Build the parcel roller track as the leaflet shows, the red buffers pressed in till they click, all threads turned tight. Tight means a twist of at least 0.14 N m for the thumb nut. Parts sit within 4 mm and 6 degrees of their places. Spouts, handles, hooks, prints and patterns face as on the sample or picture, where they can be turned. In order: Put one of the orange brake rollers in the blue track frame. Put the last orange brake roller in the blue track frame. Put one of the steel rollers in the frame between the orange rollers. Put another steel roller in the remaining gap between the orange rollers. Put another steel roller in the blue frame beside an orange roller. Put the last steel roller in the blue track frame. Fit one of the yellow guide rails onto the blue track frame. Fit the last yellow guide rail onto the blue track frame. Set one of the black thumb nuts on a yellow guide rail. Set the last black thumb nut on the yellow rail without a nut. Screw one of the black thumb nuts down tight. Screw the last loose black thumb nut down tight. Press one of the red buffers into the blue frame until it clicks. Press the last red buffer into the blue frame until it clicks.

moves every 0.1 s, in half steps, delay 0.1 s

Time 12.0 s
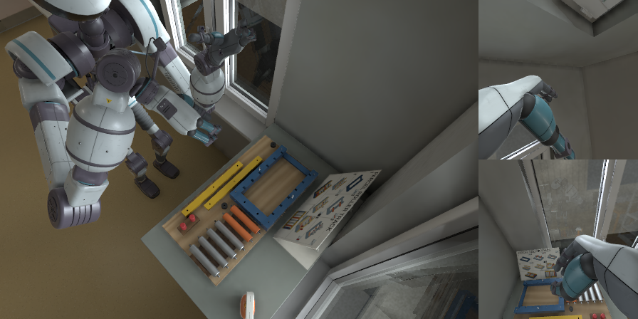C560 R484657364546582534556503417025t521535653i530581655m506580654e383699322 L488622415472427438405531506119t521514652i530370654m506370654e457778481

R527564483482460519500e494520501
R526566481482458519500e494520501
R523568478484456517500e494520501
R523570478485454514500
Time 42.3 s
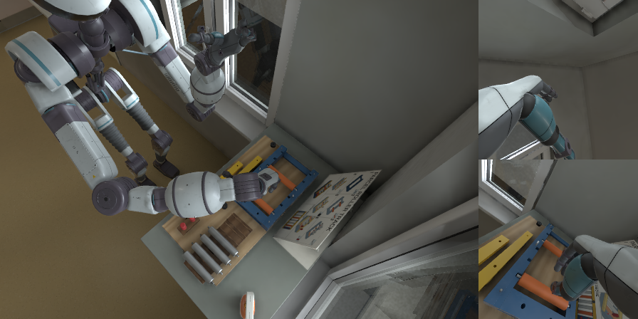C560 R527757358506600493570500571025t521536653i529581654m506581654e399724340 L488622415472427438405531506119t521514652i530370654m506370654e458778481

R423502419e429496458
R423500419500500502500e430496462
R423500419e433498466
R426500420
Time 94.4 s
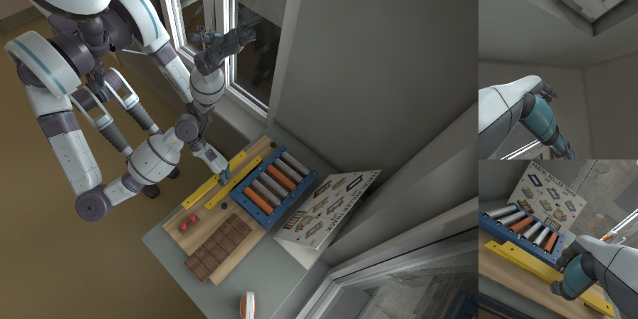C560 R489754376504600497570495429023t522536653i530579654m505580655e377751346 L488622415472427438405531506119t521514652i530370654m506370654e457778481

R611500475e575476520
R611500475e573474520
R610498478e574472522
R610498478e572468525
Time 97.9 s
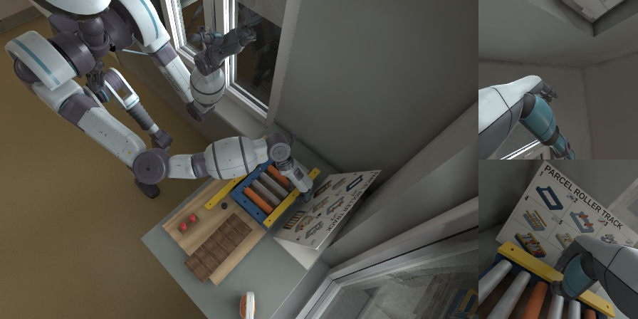C560 R563764362502600496571496430023t522536653i530579654m505580655e428723369 L488622415472427438405531506119t521514652i530370654m506370654e457778481

R500512500
R500510500
R500508500
hold
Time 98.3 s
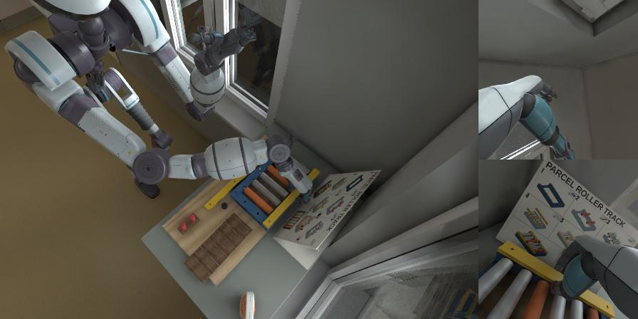C560 R563765362502600496571495430023t522536653i530579654m505580655e428724369 L488622415472427438405531506119t521514652i530370654m506370654e457778481

hold
Rt500520494
hold
Rt500512497i500493498m500496499
Rt500501500i500499500m500499500
R500504500t500499500i500501500m500501500
hold
R500498500t500500499i500501500m500501500
R500486500t500499500i500501500m500501500
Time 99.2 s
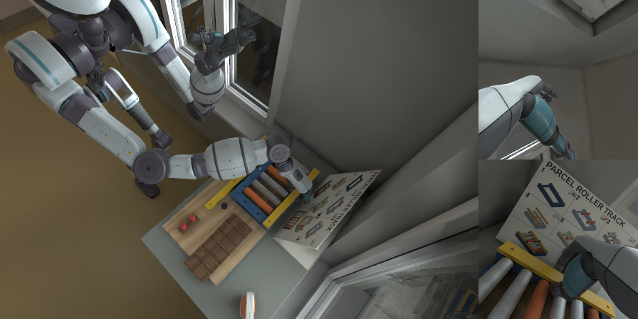C560 R563765362502600496571495430027t521534653i530581655m505581655e428724369 L488622415472427438405531506119t521514652i530370654m506370654e457778481

R494468501t500498500i500502500m500503500
R485452506m500502500
R464452511e479498468
R433470521498500500500e456520456
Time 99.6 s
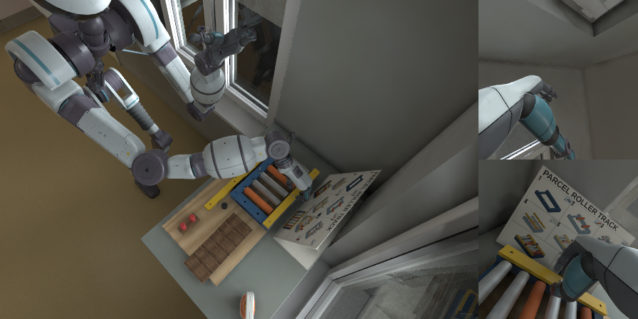C560 R561758363502600495571495430030t521533653i530583655m505584655e427723368 L488622415472427438405531506119t521514652i530370654m506370654e457778481

R409492530m501500500e438542452
R395504535496500501500e433550455
R395502535e434546459
R394502536497502503500e435540465
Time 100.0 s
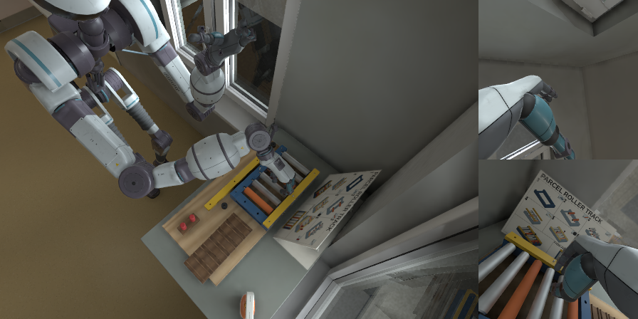C560 R540756370504600493571492430031t521532653i530583655m506584655e412732356 L488622415472427438405531506119t521514652i530370654m506370654e457778481

R394502536e438536468
R396502537499500502500e439532472
R395502535499500502500e442530474
R395502535497500503500e443528478
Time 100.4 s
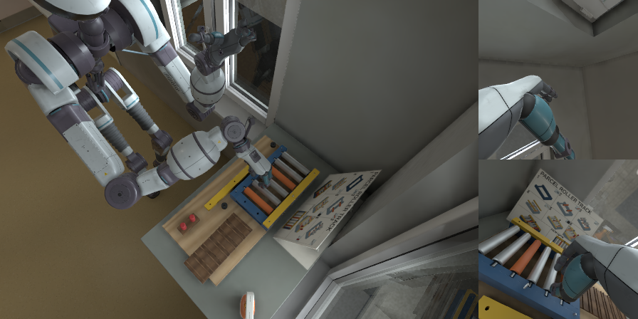C560 R521756376504600491571491430031t521532653i530583655m506584655e402738351 L488622415472427438405531506119t521514652i530370654m506370654e458778482

R394506536e444528482
R395510535497502503500e444526483
R410524529
R440542522
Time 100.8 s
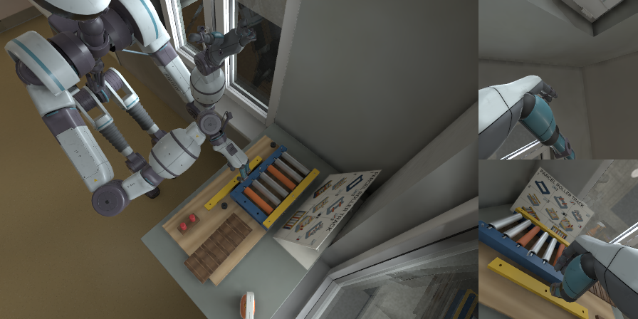C560 R498758383504599488570489430031t521532653i530583655m506584655e387745346 L488622415472427438405531506119t521514652i530370654m506370654e457778481

R470554510
R489550505499500502500
R498536500
R500522500
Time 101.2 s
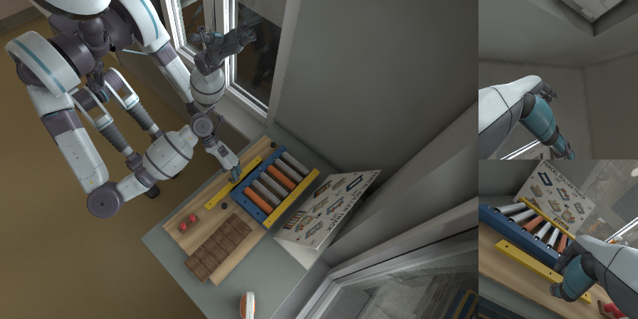C560 R494767384503599487570489430031t521532653i530583655m506584655e382750347 L488622415472427438405531506119t521514652i530370654m506370654e457778481

R500514500
Re499496496
hold
hold
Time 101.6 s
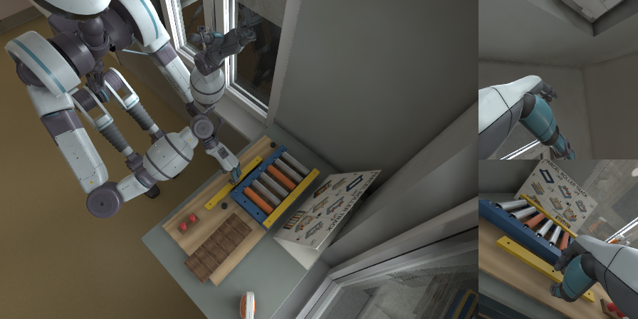C560 R494769384503599487570489429031t521532653i530583655m506584655e381750347 L488622415472427438405531506119t521514652i530370654m506370654e457778481

hold
hold
R500510498
R499522496
R497530497500498500500
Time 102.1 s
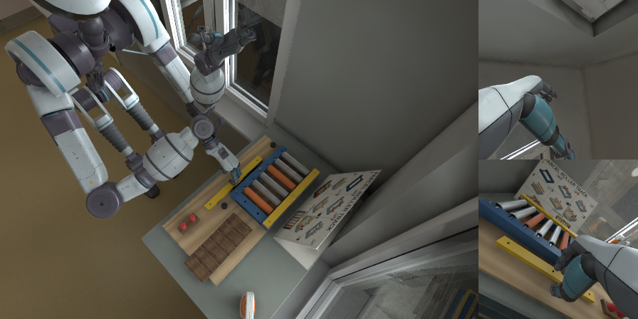C560 R494771384503599487570489429031t521532653i530583655m506584655e381750347 L488622415472427438405531506119t521514652i530370654m506370654e457778481

R494526500
R484516510
R475510523
R469510531
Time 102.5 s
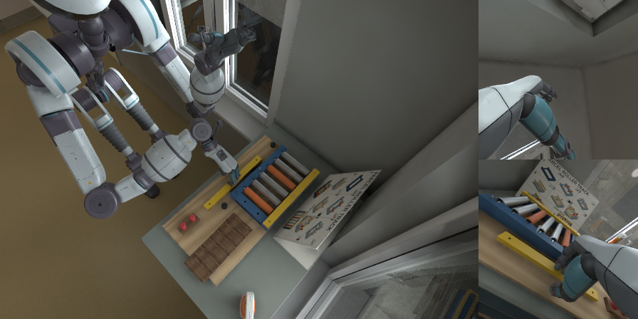C560 R492773385504599487571488430031t521532653i530584655m506584655e379752347 L488622415472427438405531506119t521514652i530370654m506370654e457778481

R471508530e493508504
R483498521503500503500e502500500
R498486509
R520484499507500502500i501498500
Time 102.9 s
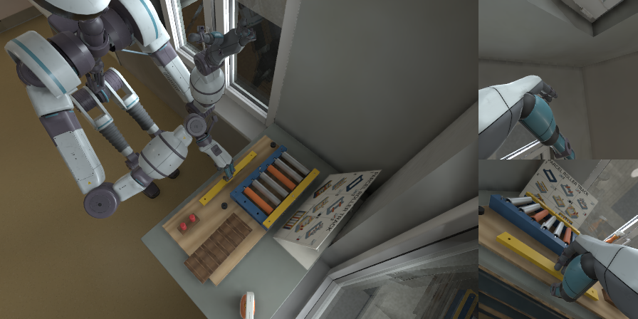C560 R488773390504599488571489430031t521532653i530584655m506584655e377753348 L488622415472427438405531506119t521514652i530370654m506370654e457778481

R538490496510500499500i501500500
R542498495510498499500
R534500495508498500500i500501500
R523498494506500499500
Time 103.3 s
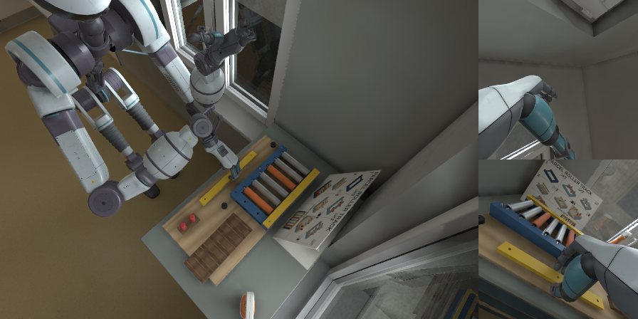C560 R495771389503600494571494430031t521532653i530583655m506584655e382753350 L488622415472427438405531506119t521514652i530370654m506370654e457778481

R514500497
R508500500502500500500
hold
R500500500
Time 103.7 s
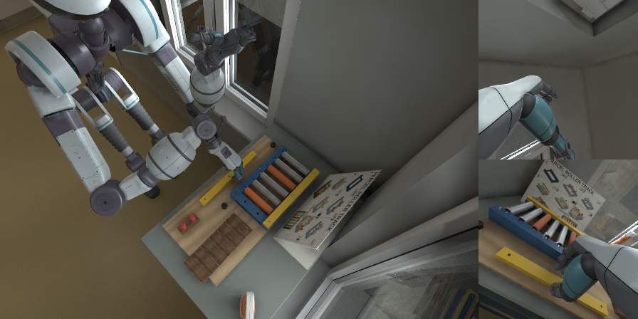C560 R497771389503600496571495430031t521532653i530584655m506584655e383753350 L488622415472427438405531506119t521514652i530370654m506370654e457778481

hold
hold
hold
hold
R499510502
